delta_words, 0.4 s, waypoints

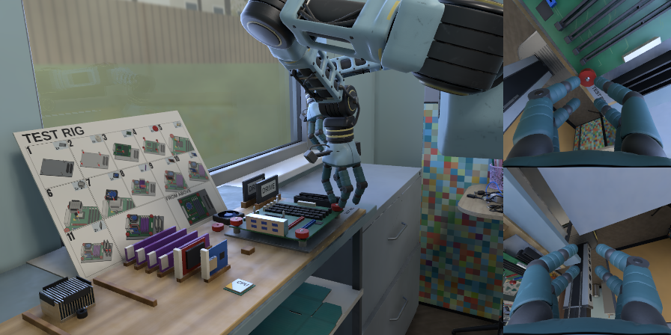R 222 210 1199, 20 93 -32, 84 0 55, 24, tips 19 -20 131, 19 20 131, -19 20 131, -19 -20 131. L 196 282 895, 6 100 2, -39 1 92, 18, tips 18 17 131, 19 -17 131, -19 -18 131, -19 18 131. Base. Camera 342, -1 22 98, 100 5 0

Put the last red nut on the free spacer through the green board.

R left 57 up 8 near 59 cw 21 open 9t500495500i500504500m500505500r500495500 L left 35 up 38 near 52 tipaway 0 close 1t500500500i500499501m500501500r500499500 B500500500
